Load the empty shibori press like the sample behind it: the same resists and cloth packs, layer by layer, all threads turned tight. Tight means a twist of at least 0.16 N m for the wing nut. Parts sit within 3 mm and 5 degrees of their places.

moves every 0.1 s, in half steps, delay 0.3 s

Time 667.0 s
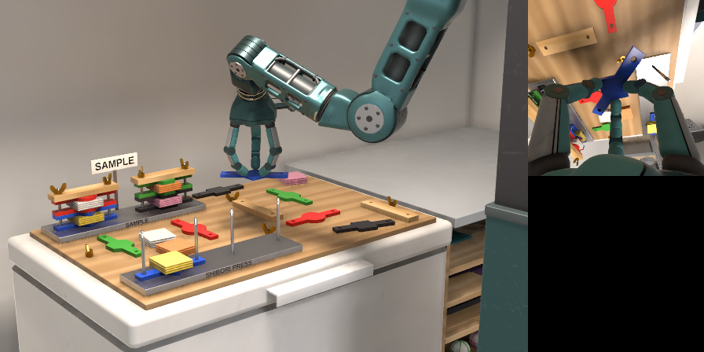C516 R493613667500600501496501400034t500468651i519511652m482511652e550576626

R438500382498458501500
R431500385500460502500
R428500388500460500500
R428500395498460500500
R437500411498466501500
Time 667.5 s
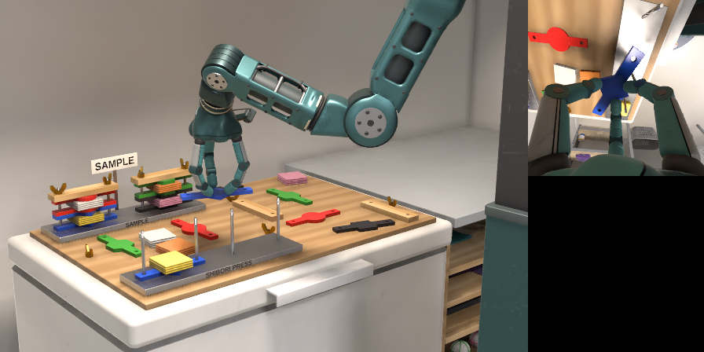C516 R476613635500600500534500406034t500468651i519511652m482511652e546576615

R451500429498474501500
R471500456500484502500
R486502480500492502500
R495510495
R498514500
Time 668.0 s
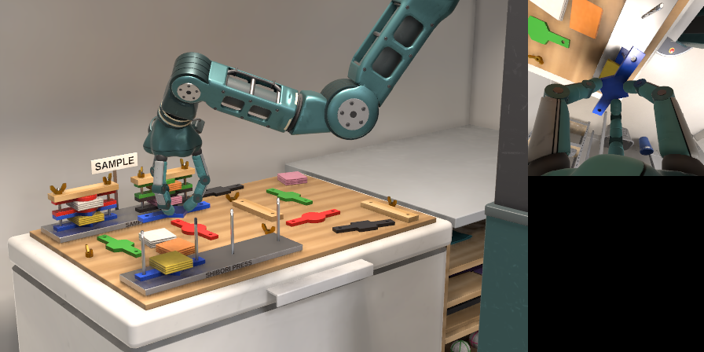C516 R460613611501600500560500420034t500468651i519511652m482511652e535570606

R500512500
hold
R502500500
hold
hold
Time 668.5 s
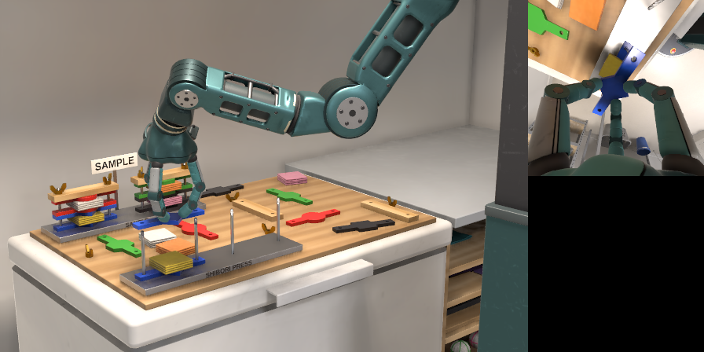C516 R459615610500600500562500421034t500468651i519511652m482511652e534569605

R500502502498500500500
R500504502499500498500
R498508501
R500510502
R500510500
R502510500
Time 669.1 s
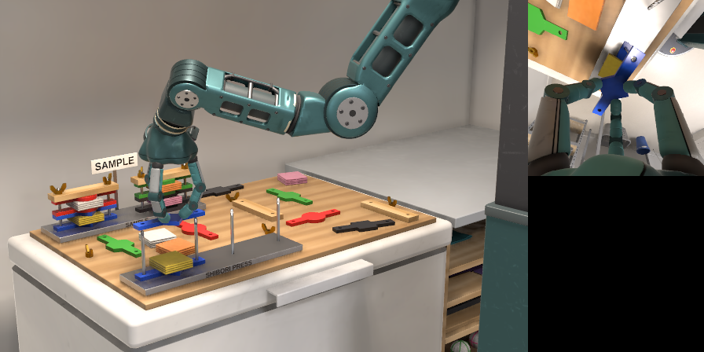C516 R459616610501600499562499421034t500468651i519511652m482511652e534569605

R500512500
R500512500
R500512500
R500510500
R500508500
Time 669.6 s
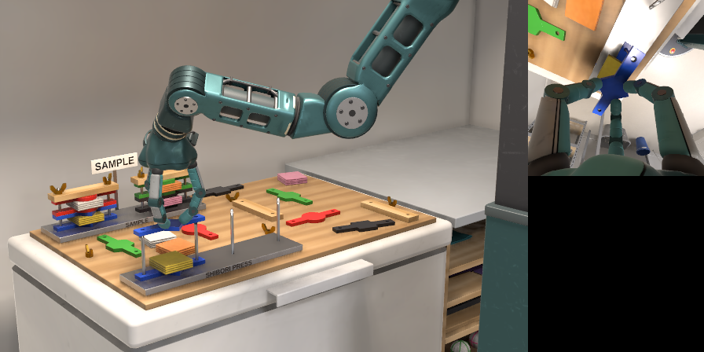C516 R459619610501600500562499421034t500468651i519511652m482511652e534569605

hold
hold
hold
R502506500
R502516500
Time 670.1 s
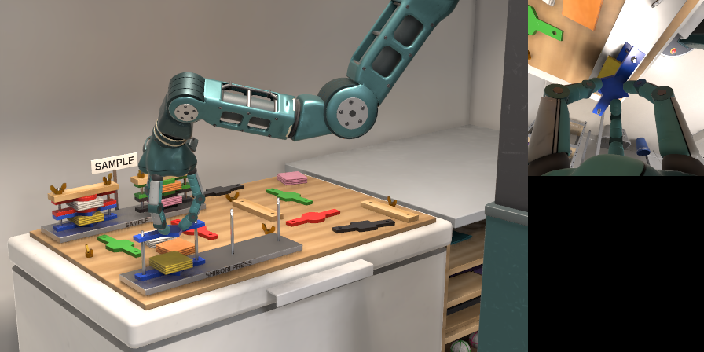C516 R459621610501600500562499421034t500468651i519511652m482511652e535569606

R500530500
R500538500
R500542500
R500540500
R500528500
R500514500
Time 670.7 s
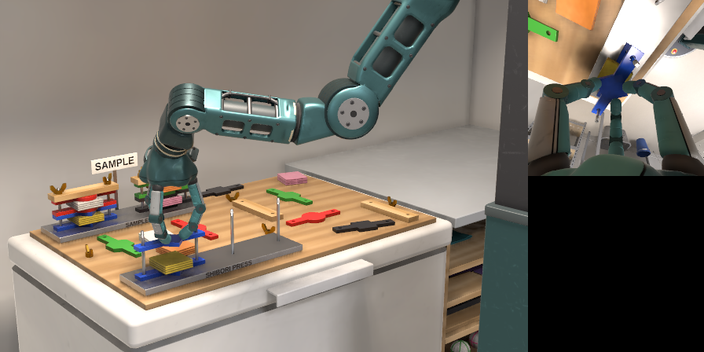C516 R459627610501600500562499421033t500466652i518510652m483510651e535570606

R500506500
hold
hold
Rt500518494i479488487m521488487
Rt500511496i489494493m511494493
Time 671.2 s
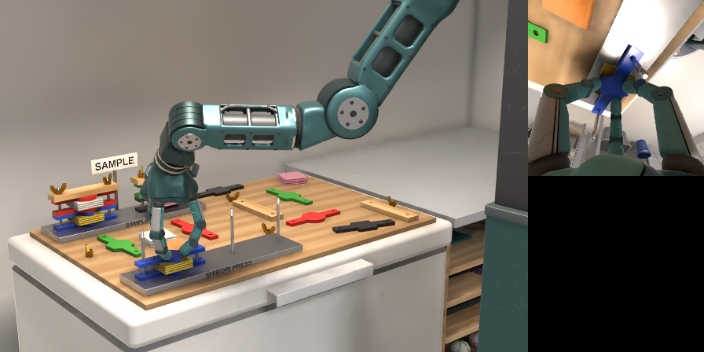C516 R459633610501600500562499421033t500466652i518510652m483510651e535570605

Rt500495500i509505500m490506500
Rt500485501i524514501m476514501
Rt500482501i527516501m472516501
Rt500483501i520511501m480511501
Rt500494500m492505500
Rt500499500i502501500
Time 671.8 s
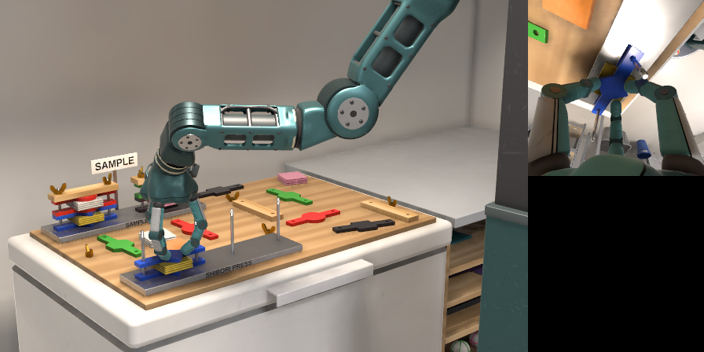C516 R459633610501600500562499421058t500458652i530518652m470518652e535570605

Rt500502500
Rt500502500
hold
R500498500
R500496500
R500494500
R500492500
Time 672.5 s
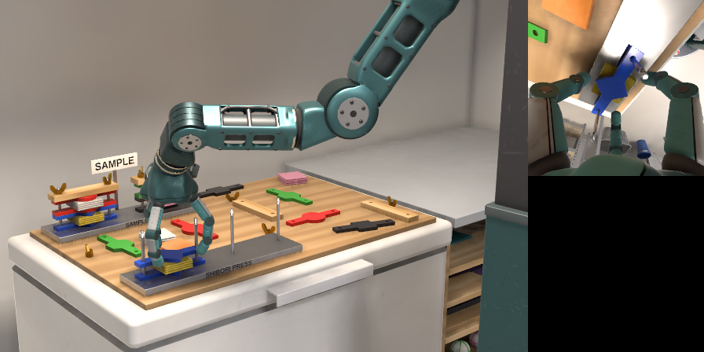C516 R459633610501600500562499421084t500449652i544525652m457525652e535570606

R502482500
R502474500
R500470500
R500472500
R500482500
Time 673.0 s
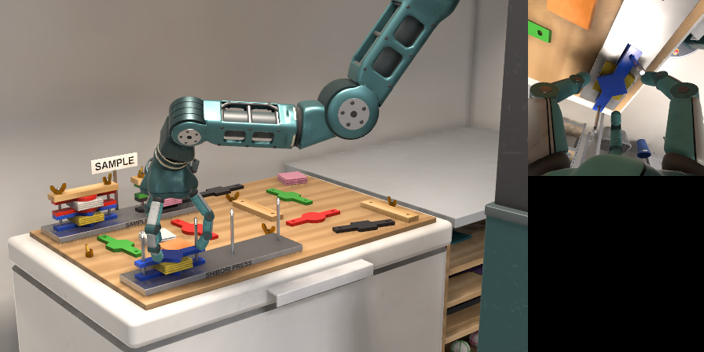C516 R459630610501600500562499421084t500449652i544525652m457525652e535570606

R500494500
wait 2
Rt500498501i502501501m498501501
Rt500490502i509505502m491505502
Rt500482502i519511502m481511502
Rt500475500i522513500m478513500
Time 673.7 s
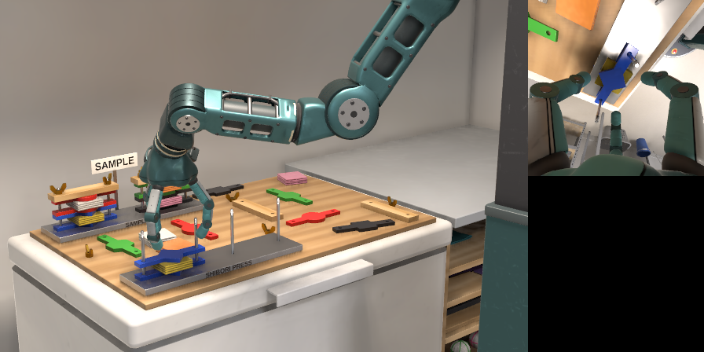C516 R459625610501600500562499421084t500449652i544525652m456525652e535570606

Rt500477498i521512498m479512498
Rt500485498
hold
Rt500497499
hold
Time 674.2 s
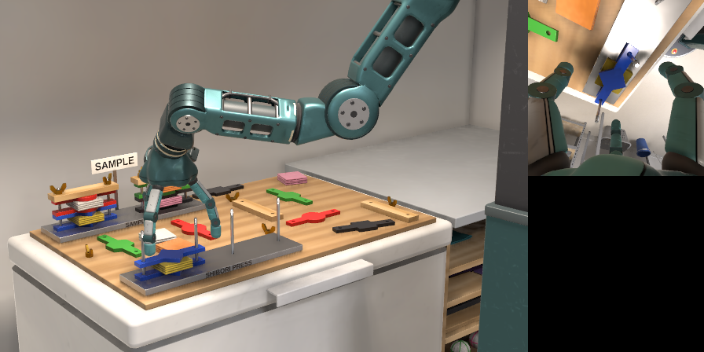C516 R459625610501600500562499421147t500419653i571541653m429541653e535570606

Rt500499500
R500492502t500510500i495497500m505497500
R501478506500504500500t500513500i491495500m509495500
R502448519500512500500t500511500i490494500m510494500
R501412537500524500500t500507500i491495500m509495500
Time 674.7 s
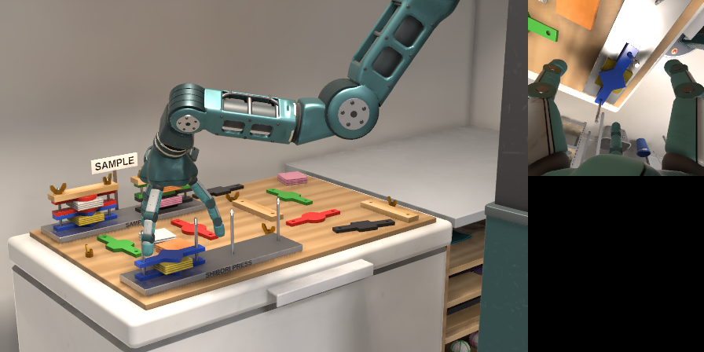C516 R459625610501600500562499421148t500416652i573542653m427542653e535570606

R503398556500538500500t500505500i491495500m509495500
R504408569500548500500t500505500i491495500m509495500
R506438578500552498500t500505500i491495500m509495500
R505470581500554498500t500506500i491495500m509495500
R506492579500556498500t500507500i491495500m509495500
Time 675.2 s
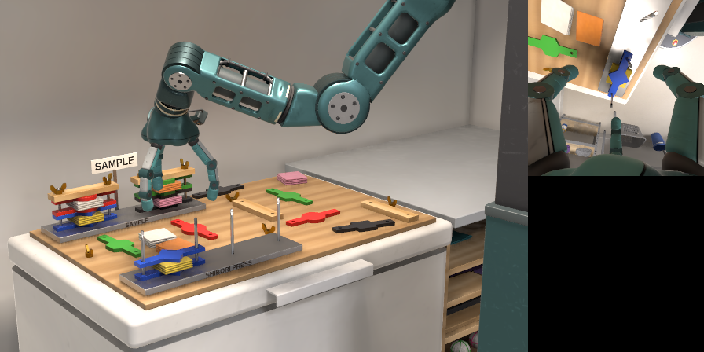C516 R460605621500600499540499408115t500433653i556533653m444533653e530567609

R506500579502556499500t500508500i491495500m510494500
R506500579502554499500t500508500i490494500m510494500
R506500579500554500500t500508500i490494496m510494496
R506500579500554500500t500508500i490494491m510494490
R505500581502554500500t500508500i496498496m504498496
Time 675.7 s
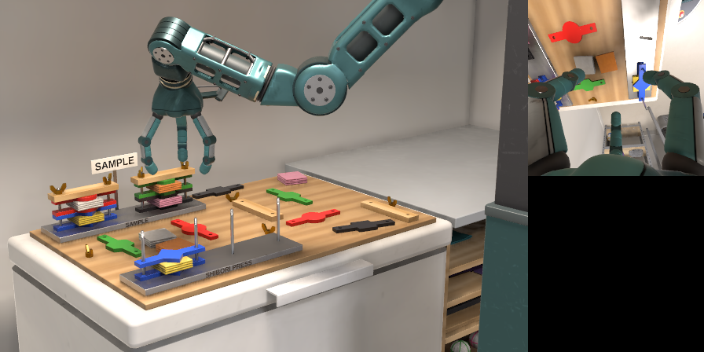C516 R461601640501600500495500400091t500442653i545526653m456526653e524562616

R506500579502554500500t500512494i496498494m503498494
R506500578500554500500t500512491
R505500573500550500500t500504500i493496495m507496495
R504498563500542500500t500499500i500500499m500500499
R504498544500530500500t500502498i499500500m501500500
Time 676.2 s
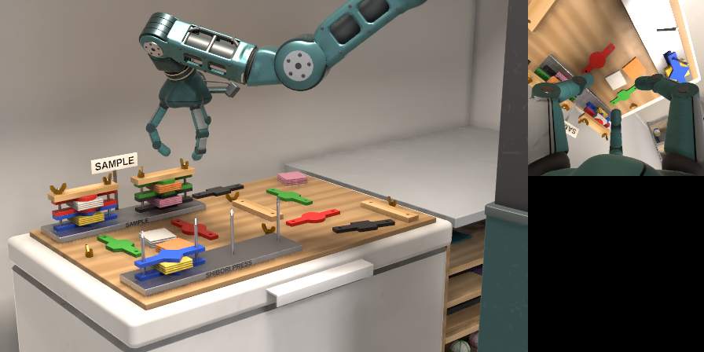C516 R463601663500600499444500417061t500460648i533519644m467519644e516551630

R502498525502518500500t500508495i495497498m505497498
R502500511502508499500t500502496i502501500m499501500
Rt500500498m498501501
R500500500500500500500
hold
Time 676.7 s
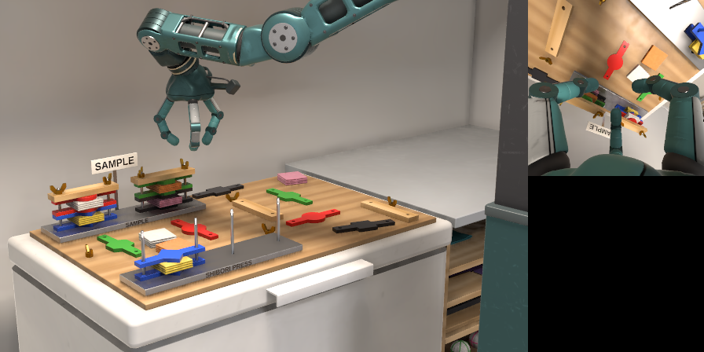C516 R464601673500600500426500433051t500464645i528516642m471516642e513543638

hold
R500504500
R500512500e500512500
R500524500e500526500
R500538500e500538500
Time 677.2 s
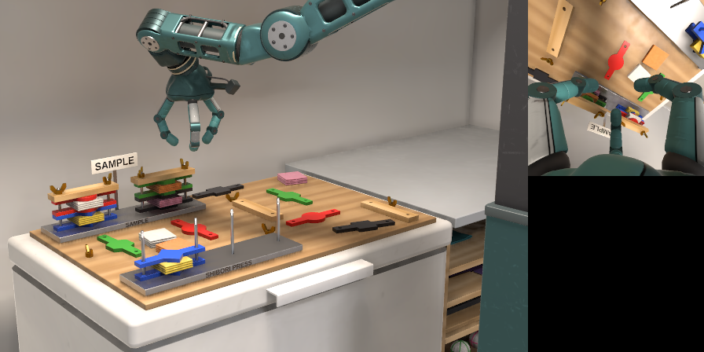C516 R464601673500600500425500433057t500463644i532519643m468518643e512542638

R500548500e500540500
R500552500e500540500
R500544500e500538500
R500538500e500538500
R500536500e500540500
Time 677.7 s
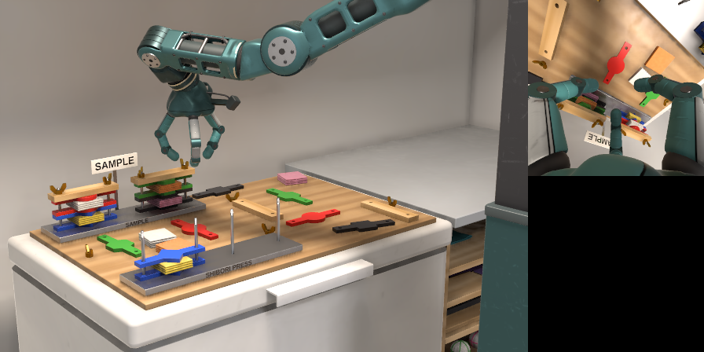C516 R464610673500600500425500433057t500463644i532519643m468518643e512549638

R500538500e500540500
R500538500e500540500
R500540500e500540500
R500540500e500540500
R500540500e500540500
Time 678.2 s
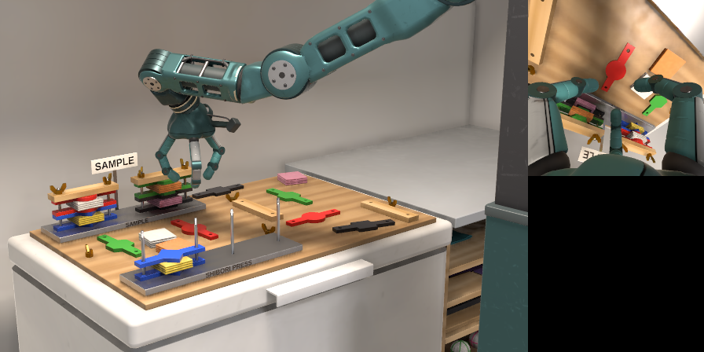C516 R464622673500600500425500433057t500463644i532519643m468518643e512561638

R500538500e500540500
R500540500e500540500
R500540500e500540500
R500538500e500540500
R500530500e500540500
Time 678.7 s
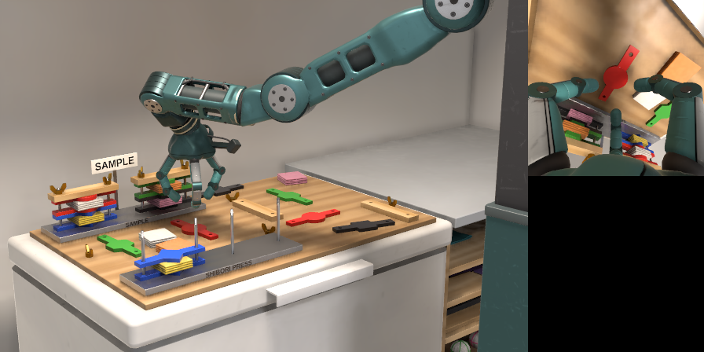C516 R464632673500600500425500433057t500463644i532519643m468518643e512570638

R500520500e500534500
hold
R500500500
hold
hold
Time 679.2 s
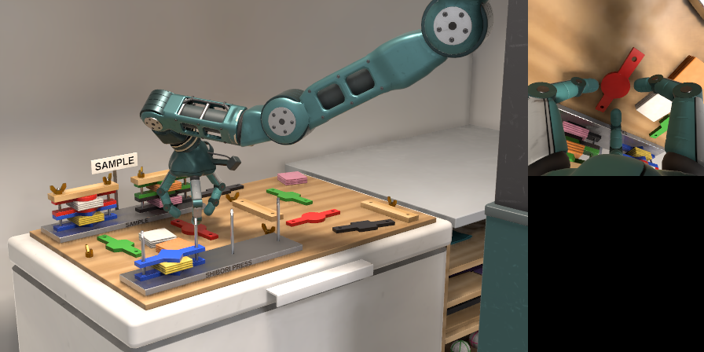C516 R464640673500600500426500433057t500463644i532519643m468518643e512580638

hold
R500502500
R500506500
R500510500
R500512500
R500512500
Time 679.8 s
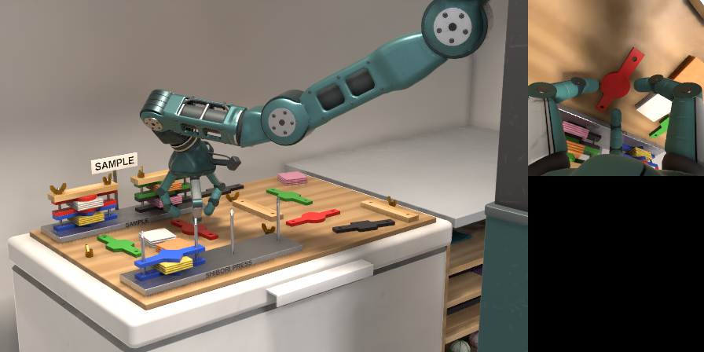C516 R464639673500600500425500433057t500463644i532519643m468518643e512580638

R500512500
R500512500
R500512500500502500500
R500512500
R500510500
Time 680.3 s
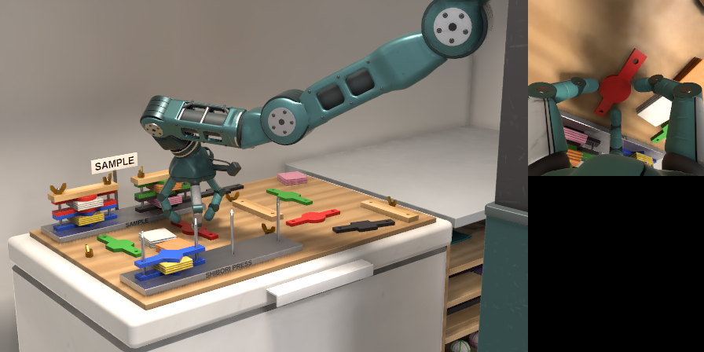C516 R464643673500600500425500433057t500463644i532519643m468518643e512580638

R500510500
R500508500
hold
hold
R500504500t500500499i499499499m500500499
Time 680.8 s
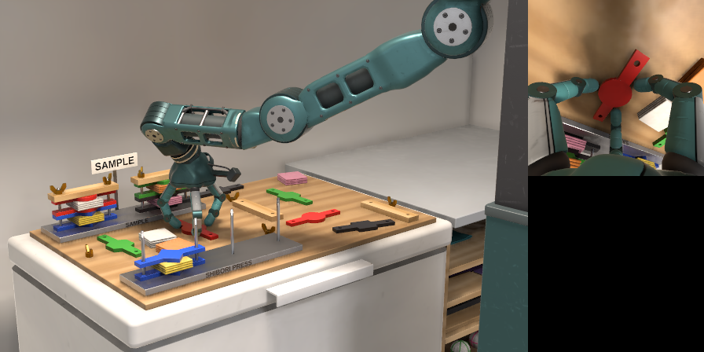C516 R464646673500600500425500434057t500463644i532519643m468518643e511579638

R500506500t500506493i494496493m505497493
R500506500t500510494i494496497m506497496
Rt500503499i497498499m503498499
R500502500t500501501i498499501m502499501
Ri497499500m503499501
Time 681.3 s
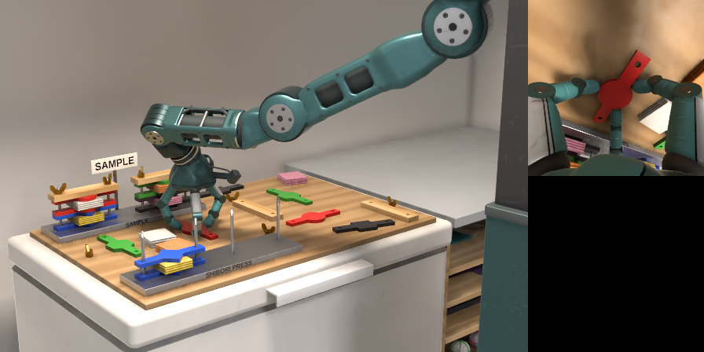C516 R464646673500600500425500434050t500466640i529517639m471517640e511579638

R500504500t500502499i497498499m503498499
Rt500503498i497498498m503498498
hold
hold
hold
hold
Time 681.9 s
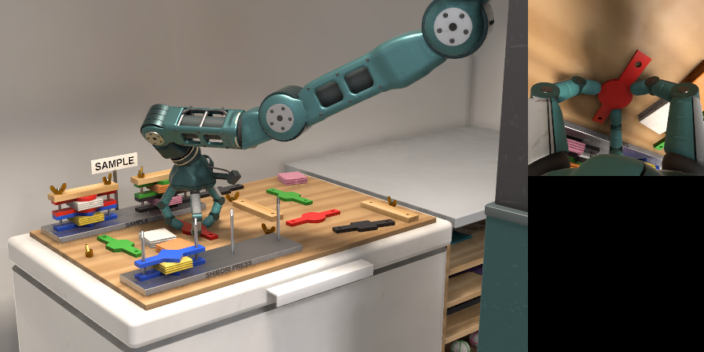C516 R464647673500600500425500434047t500467639i527516639m473516639e511579638

R500492500e502496499
R500476500e502482499
R500458500e504470499
R502452500t500504496i496498496m504498496e504464499
R502454500e502462500
R500460500t500507495i494496495m506496495e502460500
R498462500t500508496i493496496e500460500
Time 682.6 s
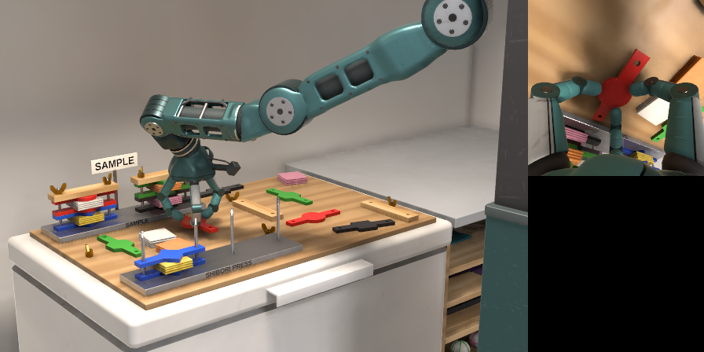C516 R464639673500600500425500434044t500468639i526515638m474515638e512574638

R500464500i492495496m507496496e500462500
R500466500t500509496m508495496e502462500
R500476500t500510496i491494495m509495495e500460502
R500490500e500474502
Rt500511495i490493494m510494494e502492500
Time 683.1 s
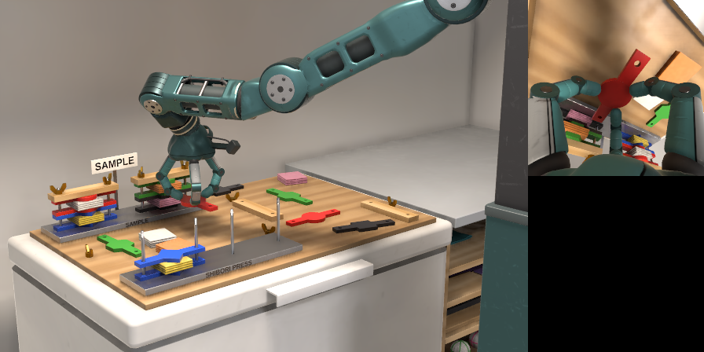C516 R464630673500600500425500434045t500468637i526515637m474515637e512565638

hold
Rt500512493i488493493m512493493
hold
R500494498500498500500
R499480494500494500500
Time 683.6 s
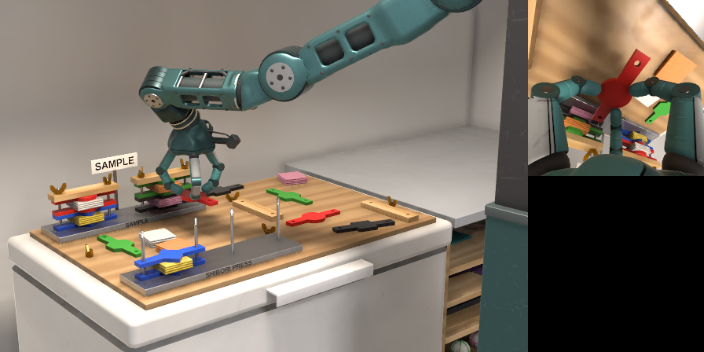C516 R464628673500600500425500434045t500468638i526515636m474515637e511560638

R498462483500484500500
R496438464500466498500
R497438442500452498500
R496458421500448500500
R495482410500446502500
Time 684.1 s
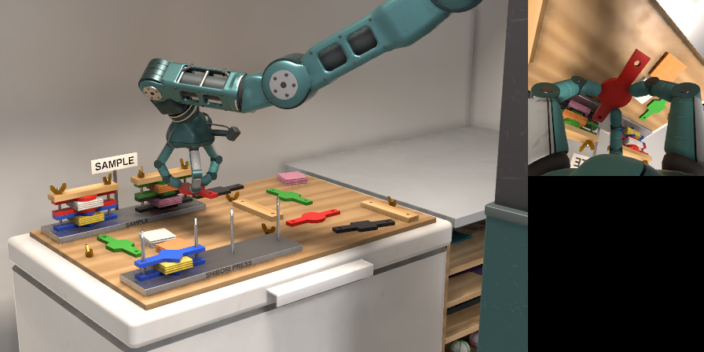C516 R463623671500600500431500428045t500468638i526515636m474515637e513563637

R494494406500442502500
R494500406498438500500
R492502406498436500500
R492500406500434500500
R492500404500434500500
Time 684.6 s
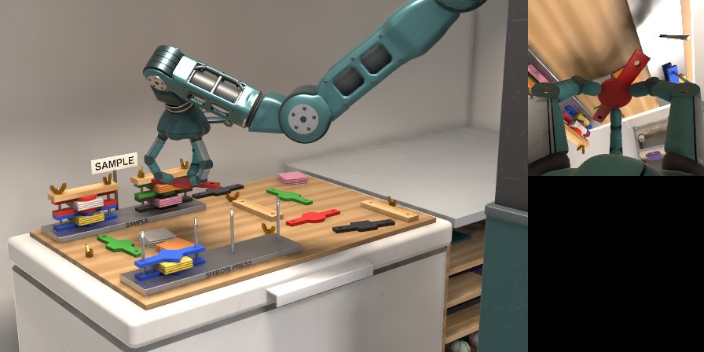C516 R462615649500600500474500403045t500468638i526515636m474515637e519576623

R494498406500434500500i488492493
R493500408500436502500i488492493
R495500417500442502500i488492493
R495500433498452500500i488492493m511492493
R497504454498468500500i488492493m511492493
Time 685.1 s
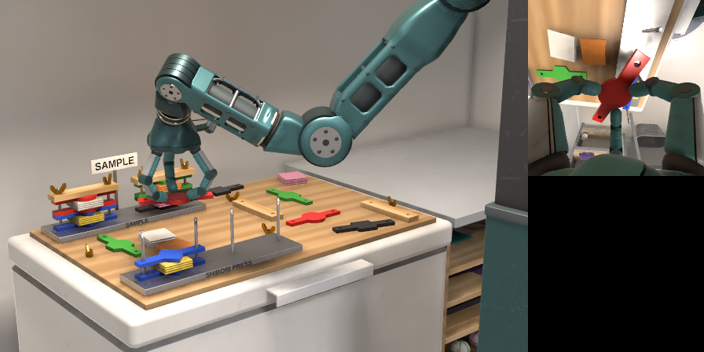C516 R460615624500600501533500406045t500468638i526515636m474515637e526583611

R498510475498482500500i489492493m511492493
R498516489i489492493m511492493
R499520498i489491493m511492493
R500518500500500502500i489491493m511492493
Ri489491493m511492494
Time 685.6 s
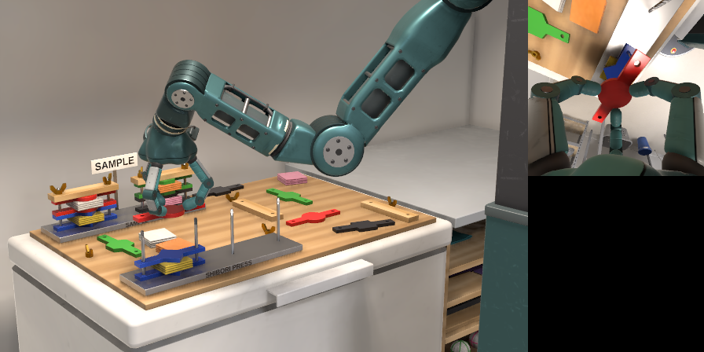C516 R459616611500600500561500421045t500468638i526515636m474515637e529585605

Rt500513493i489491493m511492494
Ri489491494m511492494
Ri489491494m511492494
R500502500498500500500i489491494m511492494
R499504498494502499500i489491493m511492494
R498506500494502499500i489491493m511492494
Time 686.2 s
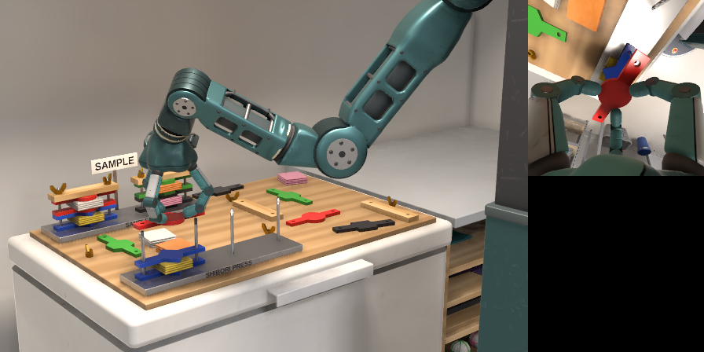C516 R459619611499600500562500421045t500468638i526515637m474515637e531586605

R498508500i489491493m511492494
R500512500498500500500i489491493m511492494
R502512499i489491493m511492494
R502512500i489491493m511492494
R500512500i489491493m511492494
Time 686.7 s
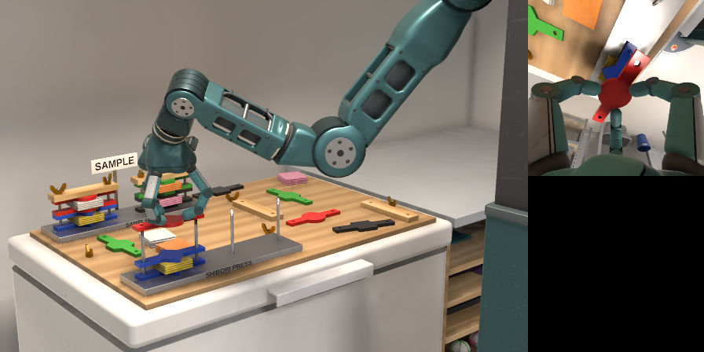C516 R459620610500600497561497421045t500468638i526515637m474515637e530586606

R500512500i489491493m511492494
R500510500i489491493m511492494
R500510500i489491494m511492494
Ri489491494m511492493
Ri489491494m511492493
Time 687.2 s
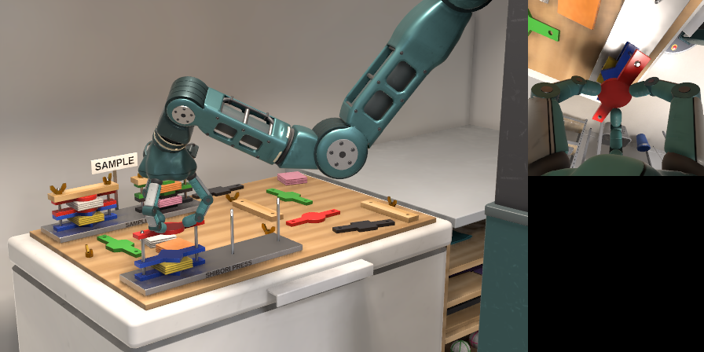C516 R459624610501600496561497421045t500468638i526515636m474515637e531587606

Ri489491494m511492493
Ri489491494m511492493
R500504500i490491494m511492493
R500514500i490491494m511492493
R500528500i490491494m511492493
R500542500i490491494m511492493
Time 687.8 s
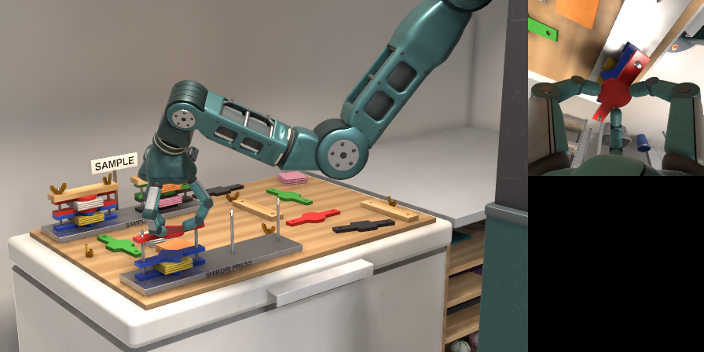C516 R459625610500600496561497421045t500468638i526515637m474515638e531587606

R500544500i490491494m511491493
R500532500i490490494m511491493
R500516500i490490494m511491493
R500506500i490490494m511491493
Ri490490494m511491493
